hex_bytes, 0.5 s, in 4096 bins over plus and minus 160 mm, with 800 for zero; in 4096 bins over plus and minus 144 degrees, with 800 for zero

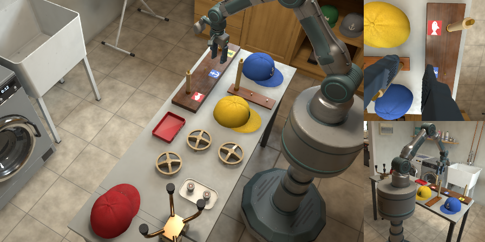R 159 1154 1282, 0 100 -1, -70 1 71, 44. Base. Camera 1422, 0 80 61, 100 0 0

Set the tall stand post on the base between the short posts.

4804B469A7FF803583839800800800
